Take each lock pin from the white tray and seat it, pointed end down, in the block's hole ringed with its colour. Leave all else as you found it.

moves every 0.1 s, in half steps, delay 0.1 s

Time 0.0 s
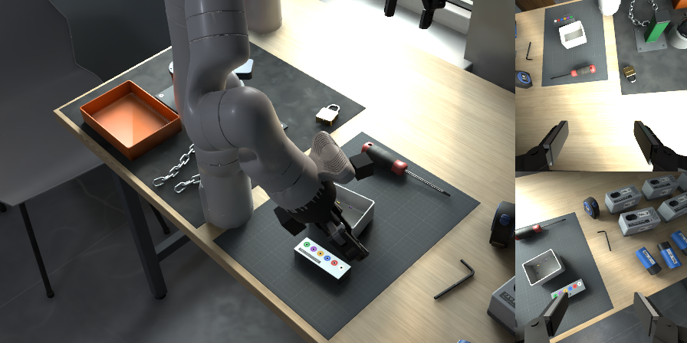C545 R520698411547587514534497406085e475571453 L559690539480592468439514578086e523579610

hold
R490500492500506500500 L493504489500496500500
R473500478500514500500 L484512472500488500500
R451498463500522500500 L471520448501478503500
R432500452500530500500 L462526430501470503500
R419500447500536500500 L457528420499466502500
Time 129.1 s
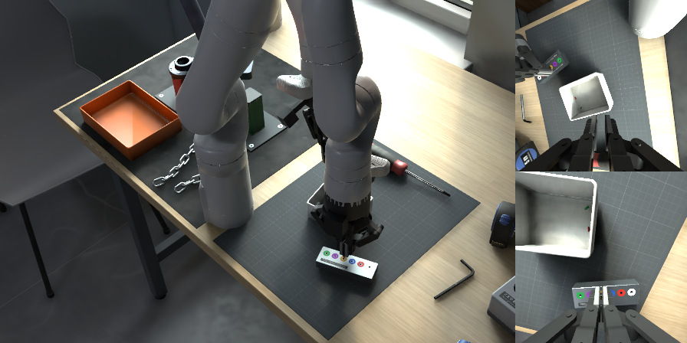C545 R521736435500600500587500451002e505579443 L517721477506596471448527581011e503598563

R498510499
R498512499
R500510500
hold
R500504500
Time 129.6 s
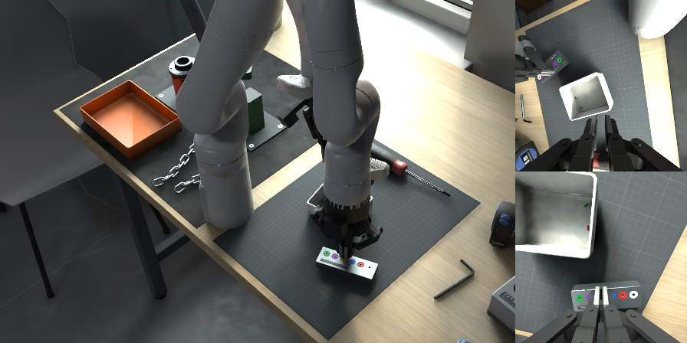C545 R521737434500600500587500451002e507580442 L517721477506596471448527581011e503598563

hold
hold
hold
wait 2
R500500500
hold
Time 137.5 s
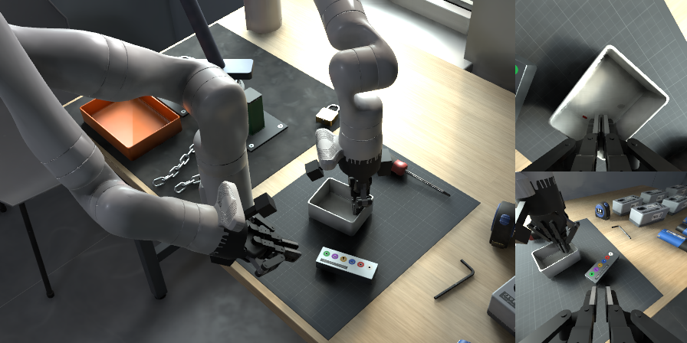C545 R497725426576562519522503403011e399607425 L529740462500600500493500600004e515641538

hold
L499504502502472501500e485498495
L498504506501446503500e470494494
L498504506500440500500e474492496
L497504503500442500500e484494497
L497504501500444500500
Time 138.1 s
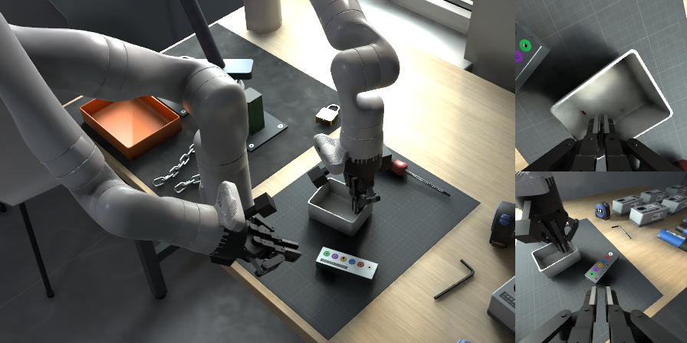C545 R497725426576562519522503403011e399607425 L529741463500600500458500591004e511639537

L497500503500446500500
L497498503500446500500
L497500501498446499500
L497500503500442500500e476492496
L492500504500436500500e458498492
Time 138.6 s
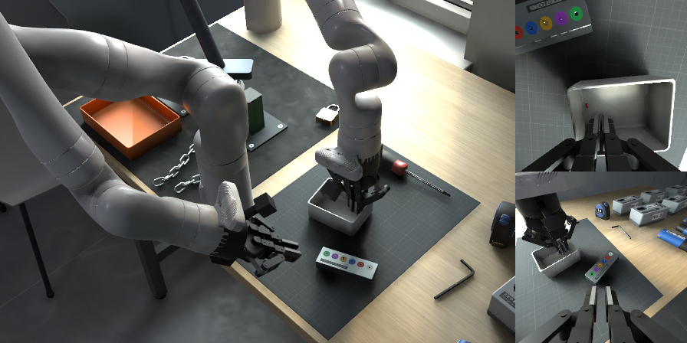C545 R497725426576562519522503403011e399607425 L529741464500600500417500556004e507638536

L491500503500434500500e453500490
L492500504500440500500e456504492
L495500503501444498500e461508491
L494500500501446498500e463512492
L492500499500448500500e465512492
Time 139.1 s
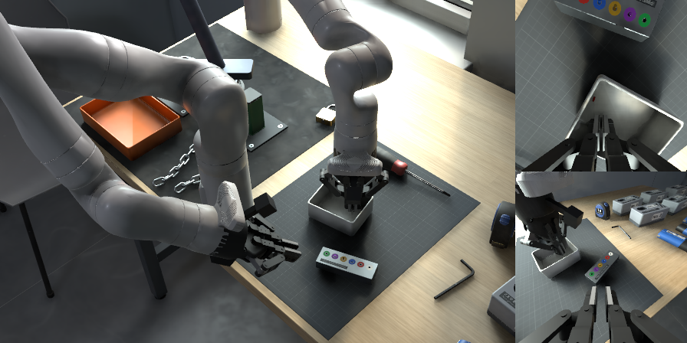C545 R497725426576562519522503403011e399607425 L527741465500600500400500501004e495639534

L494500500500450500500e477510494
L492500499500450500500
L492500497500460500500
L498500499500480500500
hold
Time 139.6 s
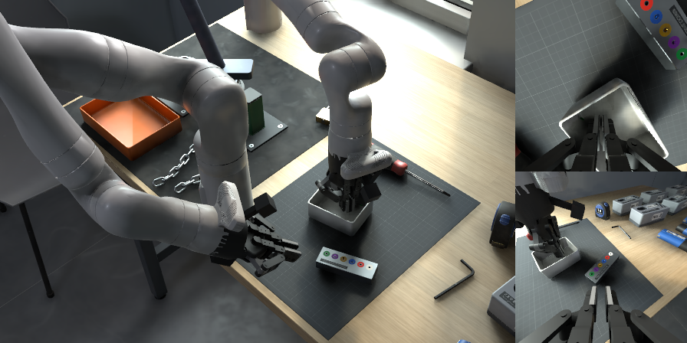C545 R497725426576562519522503403011e399607425 L525741465500600500409500459004e492641533

hold
L500500500500500500500
hold
L500498500500500500506
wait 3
L500498500
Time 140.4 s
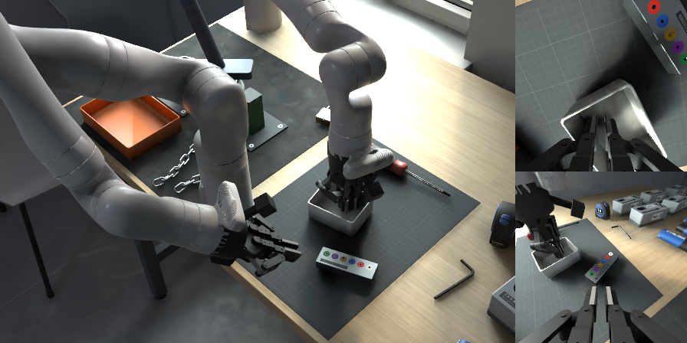C545 R497725426576562519522503403011e399607425 L525741465500600500409500458010e492640533

L498492499
L498488499500508500500
L498488499500526500500
L499490502500544500500
L501488503500556500500e520480509
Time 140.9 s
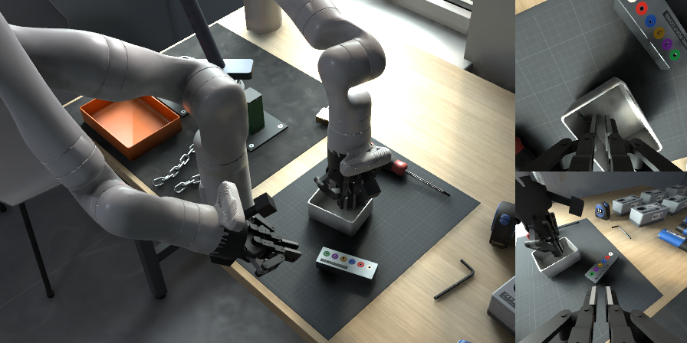C545 R497725426576562519522503403011e399607425 L524739465500600500404500471010e492638534

L497486501500560500500e533474513
L497486503500564500500e539474515
L497484501500568500500e541476516
L497484501500568500500e544480515
L496484501500568500500e544484515
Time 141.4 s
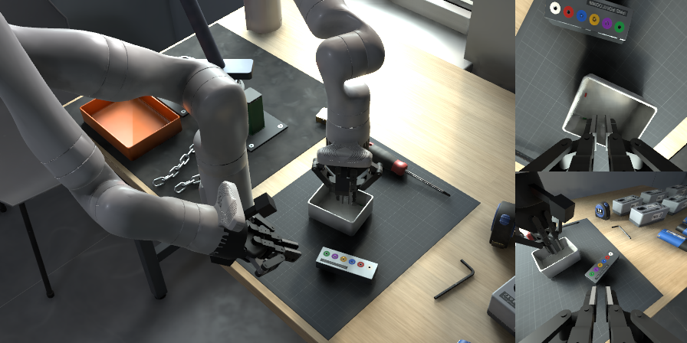C545 R497725426576562519522503403011e399607425 L524735466500600500405500531010e503632538

L497482501500568500500e546488515
L499484504500568500500e546494513
L497486503500568500500e546498513
L495486503499562502500e539502511
L497488501501550503500e523502506
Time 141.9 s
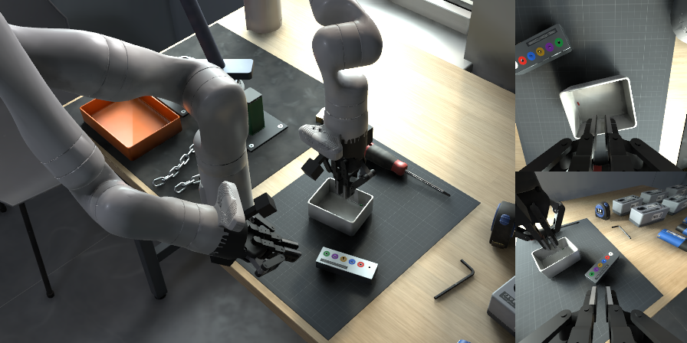C545 R497725426576562519522503403011e399607425 L523730466500600500444500583010e514630542

L500492500500534500500e510502501
L497498501500516500500
hold
hold
hold
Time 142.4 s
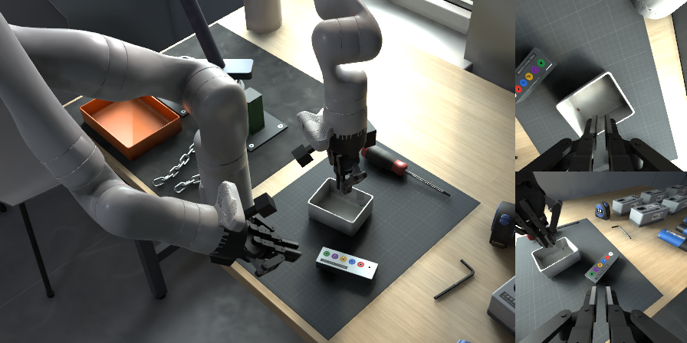C545 R497725426576562519522503403011e399607425 L523729466500600500463500593010e516629542

hold
hold
hold
hold
L500500500500500500540
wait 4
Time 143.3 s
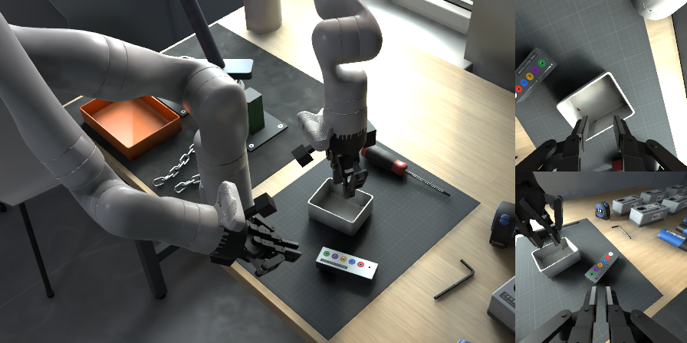C545 R497725426576562519522503403011e399607425 L523729466500600500463500593050e516630542

hold
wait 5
L507500498500484500460
L514502496500464500460
L520504496502446501460e484510490
L525504496502436501500e471512486
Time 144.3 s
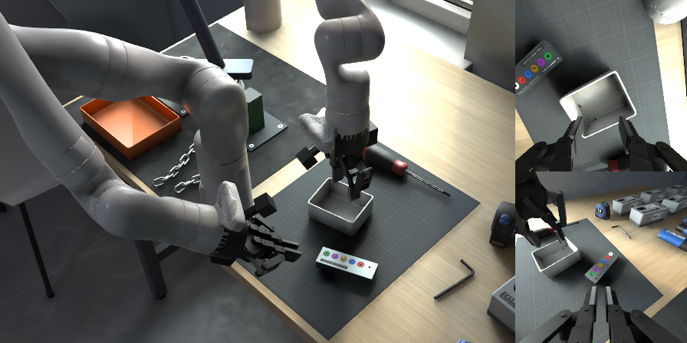C545 R497725426576562519522503403011e399607425 L525729466500600500446500584044e514631541

L522502492500444500465e479510489
L516500495501462498500
L507502498501480498500
hold
hold
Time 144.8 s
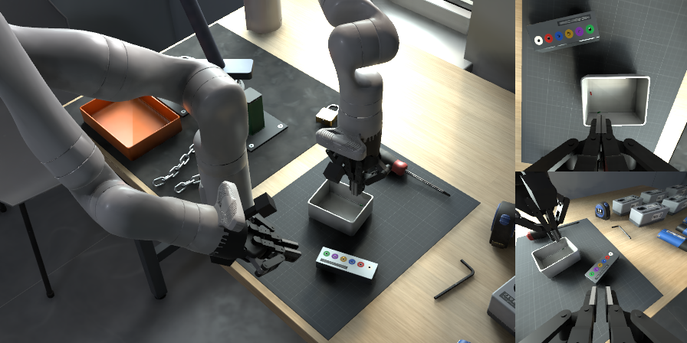C545 R497725426576562519522503403011e399607425 L529730465500600500419500558000e512633539

hold
hold
hold
L502514501
L502530501
L501544504
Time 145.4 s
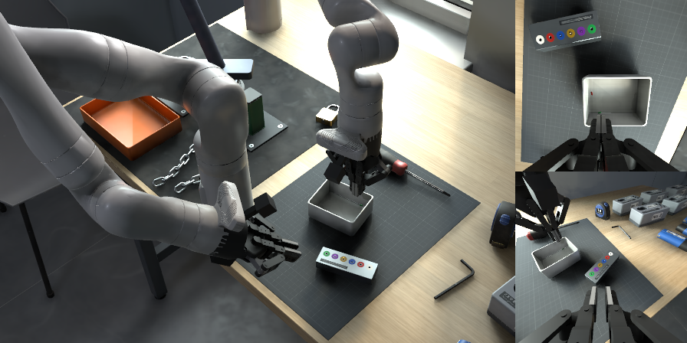C545 R497725426576562519522503403011e399607425 L529731465500600500419500558000e512634539

L501542503
L501530503
L501516503
L502508501
L502506501
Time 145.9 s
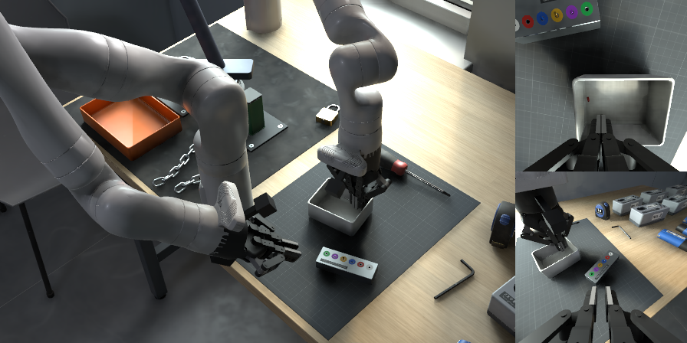C545 R497725426576562519522503403011e399607425 L529740465500600500419500558000e512636538

hold
L500502500
L499502497
L497500497
L497502497
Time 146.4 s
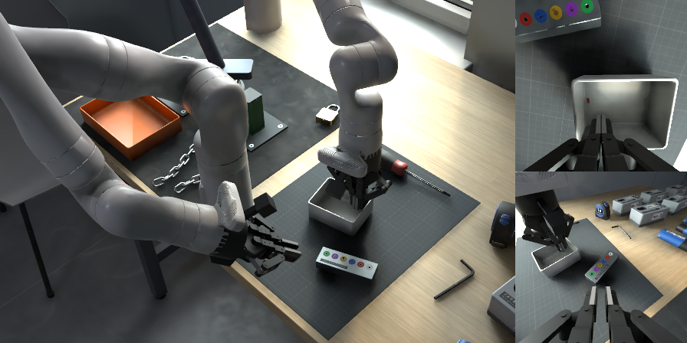C545 R497725426576562519522503403011e399607425 L530740465500600500419500558000e512637538

L497502497
L499500497
L498498499
L498496499
L500492500
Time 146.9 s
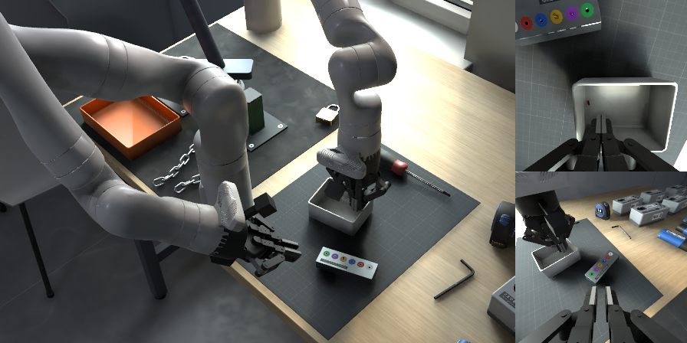C545 R497725426576562519522503403011e399607425 L529740465500600500419500558000e512637538

L503494503
L504500506
L504506506
L502506501
hold
